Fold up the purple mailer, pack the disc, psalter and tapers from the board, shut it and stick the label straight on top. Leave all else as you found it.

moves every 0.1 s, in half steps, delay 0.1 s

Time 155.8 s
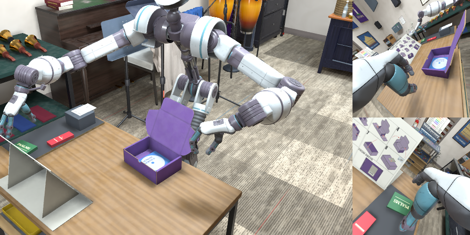C531 R322727591501600501451501413119t521480648i530635652m506637651e358695723 L531704527474596500596526500030t521467653i530417654m506417655e637681609

hold
hold
hold
R500524497t500504502i500492503m500497502
R500544494t500508504i500489503m500493504
R500550494500498500500t500510504i500487502m500490503
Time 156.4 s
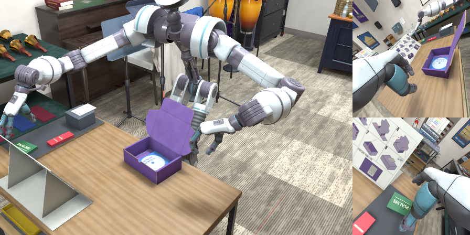C531 R322728591500600501451501413119t521480649i530633652m506636651e358696723 L531704527473596500596527500030t521467653i530417654m506417655e637681609

R497538494t500511503i500490500m500489502
R499544496t500510502m500489501
R501558499i500500499m500494500
R501558501t500505500i501500500m500495500
R500544500m500496500
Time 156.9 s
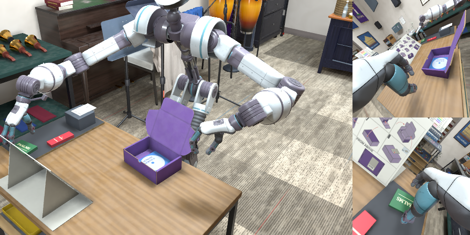C531 R322741590500600501451501413103t521495654i529617655m506621655e360701723 L532704527473596500596527500030t521467653i530417654m506417655e637681609

R500522500t500499500i500499500m500499500
R501512501t500504501i500496501m500498500
R499512501t500501500i499500500
R499524501t500503500i500499500m500499500
R500530500t500507501i500495500m500497500
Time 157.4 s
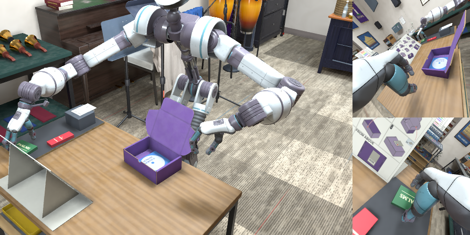C531 R322748590500600501451501413096t521499654i530615655m506617655e362704724 L531704527473596500596527500030t521467653i530417654m506417655e637681609

R500526500t500515501i500490501m500495500e500504503
R500516500t500498499i500503500m500500499
Rm500502500
Rt500490498i500508499
Rt500496499i500506498
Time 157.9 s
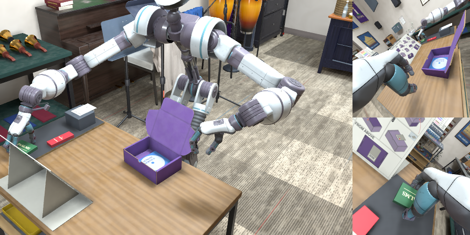C531 R322752590500600500452500413092t521503654i530613655m506616654e362705724 L532704527473596500596527500030t521467653i530417654m506417655e637682609

Rt500499500i500502499
hold
Rt500506501i500495501m500497500
Rt500509500i500492500m500493500
Rt500512500i500489500m500490500
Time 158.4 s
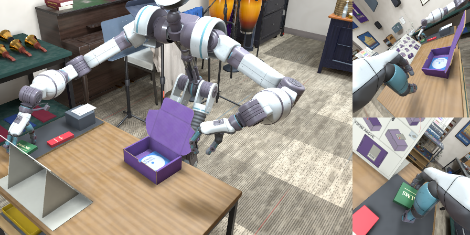C531 R322753590500600501451501413095t521500653i530616655m506616654e362705724 L531704527473596500596527500030t521467653i530417654m506417655e637682609

Rt500511500i500499500m500499500
Rt500512500m500501500
Rt500503501i500495501m500499500
Rt501512500i500487501m500494500
Rt501521498i500481499m500489499
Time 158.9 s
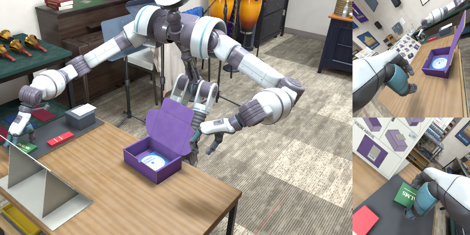C531 R322752590500600501451501413081t521512654i530611655m506615655e362705724 L532704527473596500596527500030t521467653i530417654m506417655e637682609

Rt501524497i500482499m500488499
Rt501524496i500481498m501486498
R501504501t502524496i499481498m501485498
hold
Ri499480499
hold
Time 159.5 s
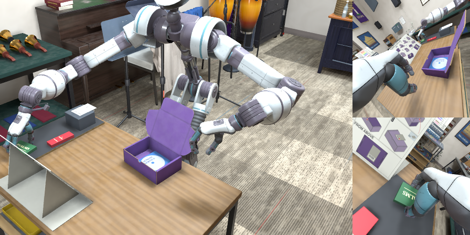C531 R321753590500600500451500413072t521517653i530606654m505613655e362705723 L531704527473596501596527500030t521467653i530417654m506417655e637682609

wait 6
R503494503
R503476503
R501452501t504522497
R500428503t504523497i499479498m500492500
R501416501
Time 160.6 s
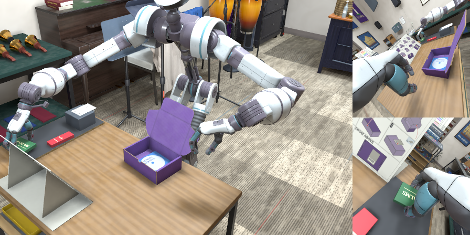C531 R321746590500600500451500413069t522517653i530606655m506607654e361703724 L531704527474596501596526500030t521467653i530417654m506417655e637682609

R503404500
R518400496500496500500
R544410493500490500500e486466494
R575436490500482500500
R596468489501478499500
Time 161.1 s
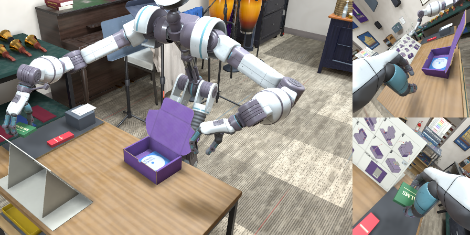C531 R328723589500600500456500410069t522516653i530605655m505606655e358696723 L531704527473596501596527500030t521467653i530417654m506417655e637682609

R609494484501474499500
R610500483501474499500
R610500483501474499500
R612500484501474499500
R615500484500472497500t501525496i500481498m501495499e510510482
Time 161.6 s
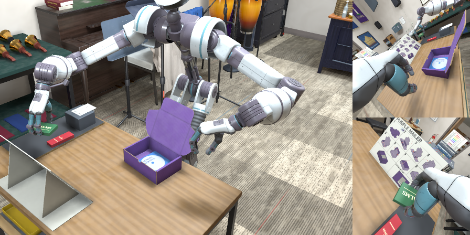C531 R356721585499600500477500403069t522516653i530605655m505606655e359698721 L531704527474596501596526500030t521467653i530417654m506417655e637682609

R612500484500474497500e511508480
R612502484500474500500e514510475
R612502484500474500500e516514470
R610502486501474499500e517514466
R612498484500474497500e518512462
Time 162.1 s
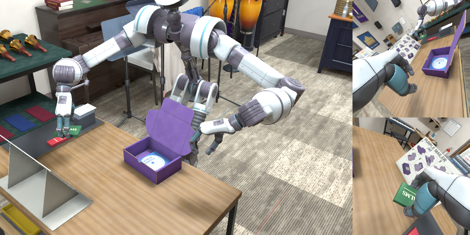C531 R388721581499600500503500400069t522516653i530605655m506606654e363701713 L531704527474596501596526500030t521467653i530417654m506417655e637682609

R610498483500474497500
R612500484501474499500
R610500486500474500500
R610498486500474500500
R612500484500474497500
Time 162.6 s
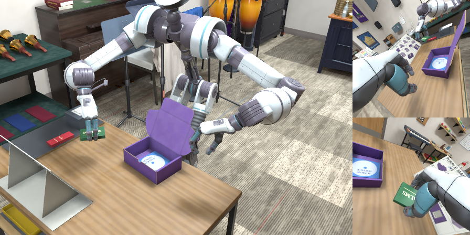C531 R414721578499600500524500403069t522516653i530605655m506606654e368704704 L531704527474596501596526500030t521467653i530417654m506417655e637682609

R610498483500474497500
R610500486500474500500
R610498486500474500500e535500445
R612500484500474500500e537500443
R612500484500474497500e542502443
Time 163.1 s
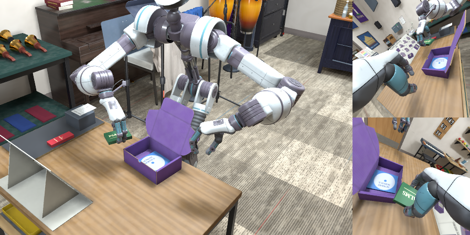C531 R443721574499600500546501411069t522516653i530605655m506606654e377706690 L531704527474596501596526500030t521467653i530417654m506417655e637681609

R610500486500474497500
R609496484499474499500
R607500486500476500500
R605502486500476500500
R582512489500482500500
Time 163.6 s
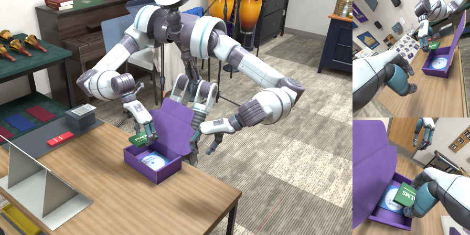C531 R472721570500600501565501424069t522516653i530605655m506606654e390706674 L531704527474596501596526500030t521467653i530417654m506417655e637681609

R545528494499490499500
R513530499
hold
hold
R500498500
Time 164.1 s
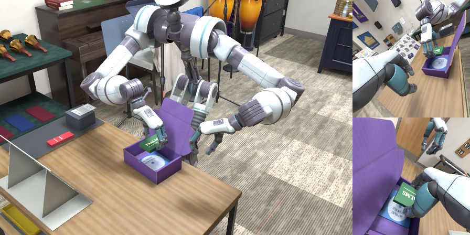C531 R480726569500600500570500429069t522516653i530605655m506606654e396708670 L531704527474596500596526500030t521467653i530417654m506417655e637681609

Rt503525496m500494499
hold
R500504500
R499524501
R499548501
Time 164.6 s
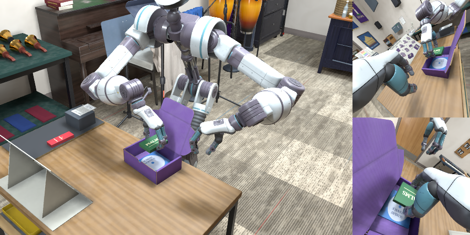C531 R481726569500600500570500429069t522516653i530605655m506606654e396709670 L531704527473596500596527500030t521467653i530417654m506417655e637681609

R499566501
R500570500
R499566499
R500562500e503520514
R500548500
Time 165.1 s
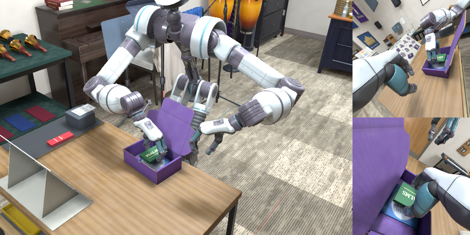C531 R480743569500600500570500429069t522516653i530605655m506606654e398716675 L531704527474596501596527500030t521467653i530417654m506417655e637681609

R500534500
R500524500
R499522501
R499514501
hold
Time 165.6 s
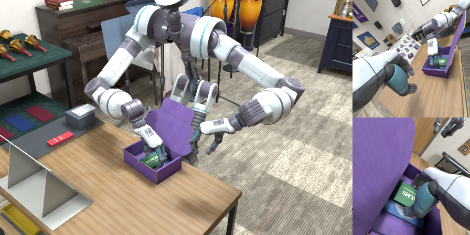C531 R480751569500600500570500429069t522516653i530605655m506606654e399719677 L531704527473596500596527500030t521467653i530417654m506417655e637682609

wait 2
Rt501513499i499491500m500497500
R500500500t499500500i500499500m500499500
Rt500499500i500501500m500501500
hold
Rt501500500i500501500m500501500
Ri500501500m500502500
Rt500495500i500505500m500505500
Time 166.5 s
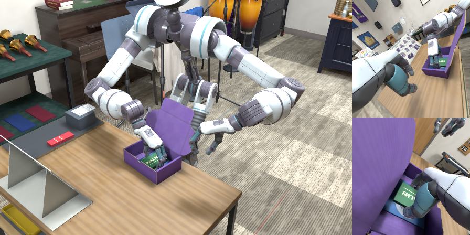C531 R480752569500600500570500429074t522513653i530607655m506608654e399719677 L531704527473596501596527500030t521467653i530417654m506417655e637682609

Rt499489500i500508500m500507500
Ri500506500m500505500
Rt499495500i500501500m500502500
Ri500498500m500499500
Rm500498500
hold
